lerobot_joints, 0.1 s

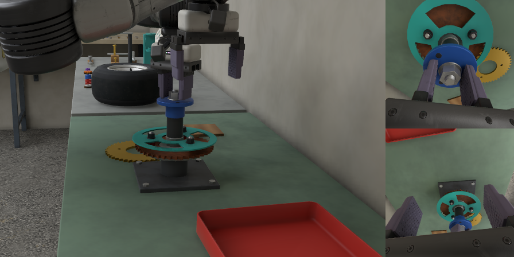R joints 81 58 -67 104 89 -106 -58, 505 -335 272, 0 0 -100, -97 -23 0, 94. L joints 86 -3 -87 85 85 -93 -36, 458 -141 194, 0 0 -100, -84 54 0, 36. Torso joints 371. Base. Camera 419 -1238 418, 7 96 -27, 100 -6 3
{"right_j1.pos": 81.1, "right_j2.pos": 57.9, "right_j3.pos": -67.3, "right_j4.pos": 104.5, "right_j5.pos": 89.0, "right_j6.pos": -105.8, "right_j7.pos": -58.1, "right_grip.pos": 100, "left_j1.pos": 85.5, "left_j2.pos": -3.1, "left_j3.pos": -86.6, "left_j4.pos": 84.6, "left_j5.pos": 84.9, "left_j6.pos": -93.0, "left_j7.pos": -35.6, "left_grip.pos": 39, "t1.pos": 371.3, "forward.pos": 0.0, "left.pos": 0.0, "turn_left.pos": 0.0}

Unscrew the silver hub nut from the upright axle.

{"right_j1.pos": 81.1, "right_j2.pos": 57.9, "right_j3.pos": -67.3, "right_j4.pos": 104.5, "right_j5.pos": 89.0, "right_j6.pos": -105.8, "right_j7.pos": -58.1, "right_grip.pos": 100, "left_j1.pos": 85.6, "left_j2.pos": -3.0, "left_j3.pos": -86.8, "left_j4.pos": 84.6, "left_j5.pos": 85.1, "left_j6.pos": -92.8, "left_j7.pos": -63.2, "left_grip.pos": 39, "t1.pos": 371.5, "forward.pos": 0.0, "left.pos": 0.2, "turn_left.pos": 0.0}
